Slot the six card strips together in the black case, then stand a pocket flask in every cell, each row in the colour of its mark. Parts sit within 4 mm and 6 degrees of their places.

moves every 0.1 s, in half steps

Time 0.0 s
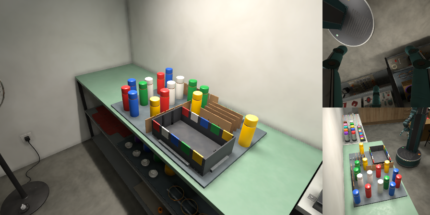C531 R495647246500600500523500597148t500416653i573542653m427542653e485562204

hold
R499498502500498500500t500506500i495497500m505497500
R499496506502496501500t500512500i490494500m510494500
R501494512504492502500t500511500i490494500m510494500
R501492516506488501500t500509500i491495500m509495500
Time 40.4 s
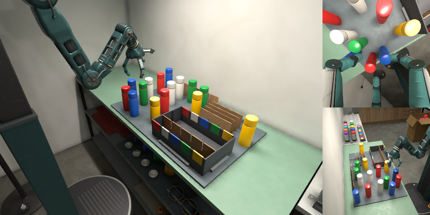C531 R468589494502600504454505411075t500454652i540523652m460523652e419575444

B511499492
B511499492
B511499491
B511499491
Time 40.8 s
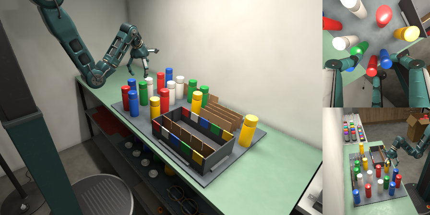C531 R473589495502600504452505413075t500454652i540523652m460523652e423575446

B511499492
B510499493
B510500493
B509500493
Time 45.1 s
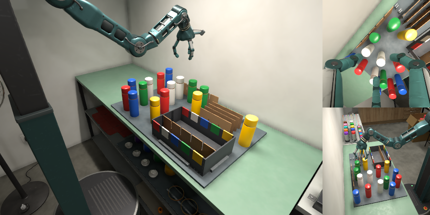C531 R539570520508599511442514419075t500454652i540523652m460523652e472544470

R584470534504504495500
R556480522504502495500
R525490512
hold
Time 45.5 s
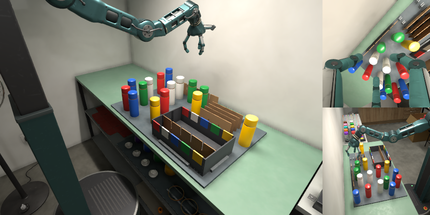C531 R552565525510599514441517421076t500454652i540523652m460523652e480530473

hold
R500502500
hold
hold
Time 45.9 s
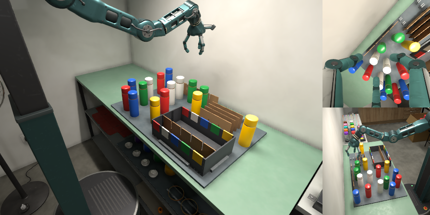C531 R552565525510598514441517421076t500454652i540523652m460523652e480530473

R500506500e500506500
R500518500e500518500
R500532500e500532500
R500544500e500542500
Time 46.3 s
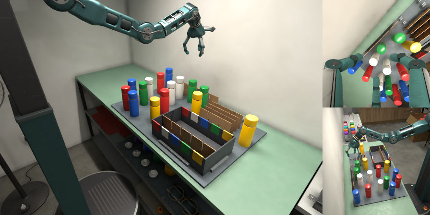C531 R552569525511598514441517421076t500454652i540523652m460523652e480533473

R500554500e498548499
R500554500e498548499
R500548500e500546500
R500544500e500546500
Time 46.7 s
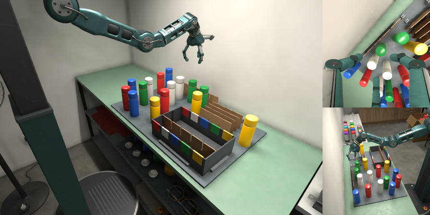C531 R552579525510598514441517421076t500454652i540523652m460523652e480543473

R500544500e500546500
R500544500e500546500
R500544500e500546500
R500546500e500546500
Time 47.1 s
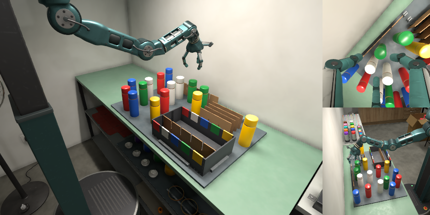C531 R552588525511598514442517421076t500454652i540523652m460523652e480553473

R500546500e500546500
R500548500e500546500
R500544500e500544500
R500542500e500544500
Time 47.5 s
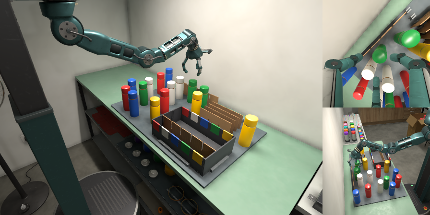C531 R552598525510598514441517421076t500454652i540523652m460523652e480562473

R500540500e500544500
R500534500e502542501
R500520500e502528501
hold
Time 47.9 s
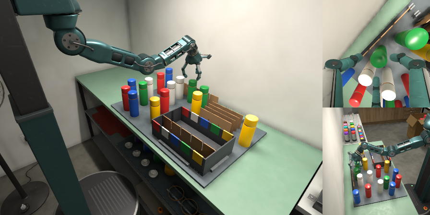C531 R552605525510598514441517421076t500454652i540523652m460523652e480570473

hold
R498502499
hold
hold
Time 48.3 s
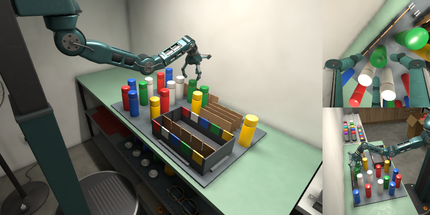C531 R552605525510598514441517421076t500454652i540523652m460523652e480570473

R499522497t500504500i497498500m503498500
R497544496t500505500i496498500m504498500
R497558496t500505500i496498500m504498500
R500554500t500505500i496498500m504498500
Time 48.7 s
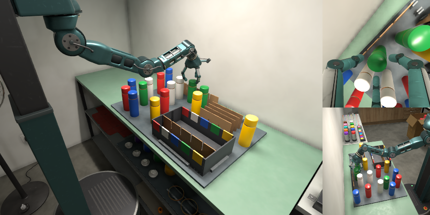C531 R552612525510598514442517421068t500458653i537521652m463522652e479573472

R500534500t500505500i496498500m504498500
R500514500t500505500i496498500m504498500
Rt500505500i496498500m504498500
Rt500505500i496498500m504498500
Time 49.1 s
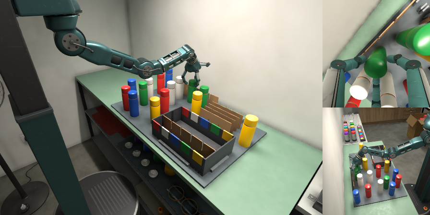C531 R552617525510598514442517421057t500464652i532519652m467519652e478574472

Rt500505500i496498500m504498500
Rt500505500i496498500m504498500
Rt500500499i500500501m504498500
Rt500501500i499499500m501500500
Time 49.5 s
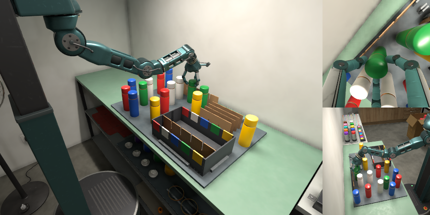C531 R552616525511598514442517421051t500467653i531518653m471517653e478574472

R498498499t500507498i492495497m507496498
R500492500t500513496i484491494m513493495
R499482497t500516494i481489492m518490493
R496470494
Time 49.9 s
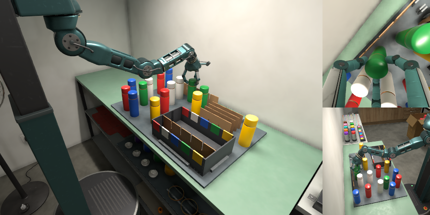C531 R552614524510598514441517421048t500469652i529517652m472516652e478574472

R483472481
R470480466t500514495
R456496448499502502500
R453506442
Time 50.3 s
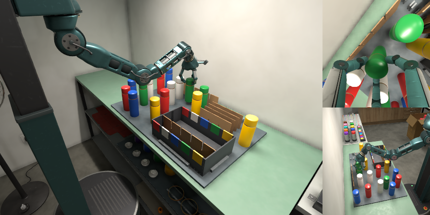C531 R545611516510598514441517421048t500470652i529517652m472516652e475582468

R459512451
R471508468
R485504484
hold
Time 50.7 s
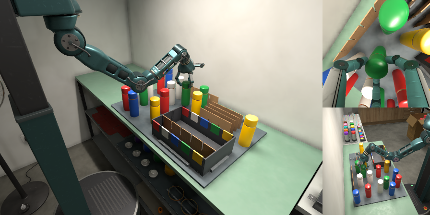C531 R540613510510599514441517421048t500470652i529517652m472516652e470590464

hold
hold
hold
R501502503497500501500
R501506503495498502500
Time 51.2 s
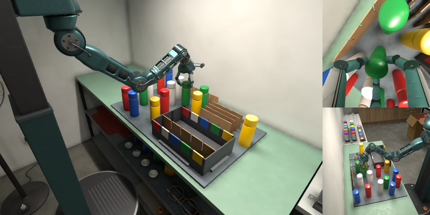C531 R540613511510599513441516421048t500470652i529517652m472516652e471589464

R501512503
R500514500497500501500
R500510500
R500504500
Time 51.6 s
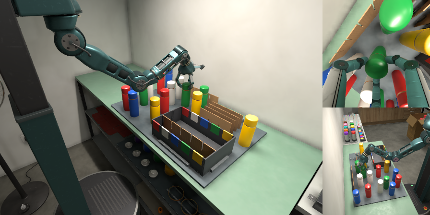C531 R540616511509599511441514420048t500470652i529517652m472516652e471589465

hold
hold
Rt500510497i486491495m513493495
Rt500504499i495497499m505498499
Rt500499500i501500500m499500500
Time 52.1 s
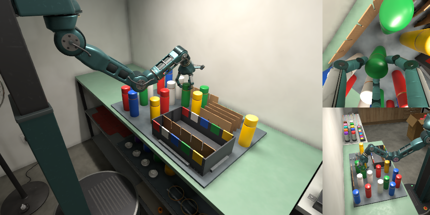C531 R540616511509599511441514421049t500469652i529517653m471517652e470589465

Rt500499500i501501500m499501500
Rt500498500i501501500m499501500
Rt500498500i502501500m498501500
R500498500t500493500i505503500m495503500
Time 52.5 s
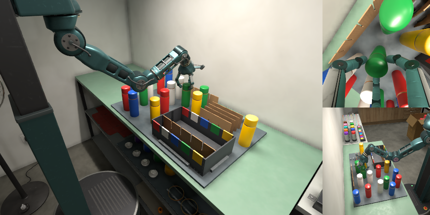C531 R540616511509599511441514421054t500466652i532518653m469518652e471589465

R500494500t500492500i506504500m494503500
R500478500i504502500
R500460500
R500450500
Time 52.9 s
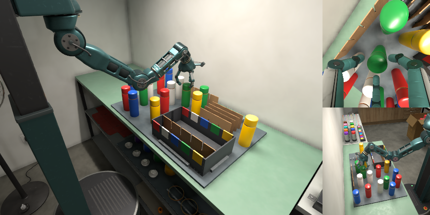C531 R540610511509599511441514421066t500459652i536521653m464521652e472587465

R498454499t500499500
R500470500
hold
hold
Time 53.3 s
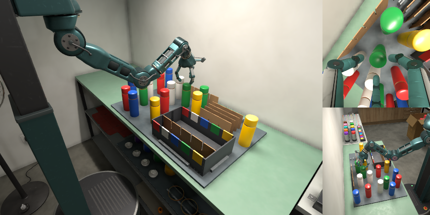C531 R540605511509599511441514421067t500458652i536521653m464521652e474585466

Rm499500500
R501500503t500503500i497498500m502499500
R513498511504504497500t500508500i492496500m507496500
R526496524507510495500t500512500i489494500m510494500
R549494541511516490500t500512500i490494500m510494500
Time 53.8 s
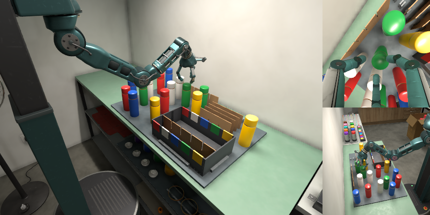C531 R543605513511599513439517423053t500465652i530517653m469518652e474584467

R566498556516522485500t500504499i495497498m505497499
R576518563517526484500t500501500i498499500m501499500
R573542561517526484500t500501500i498499500m502499500
R555568547513518486500t500508498i491495497m508495497
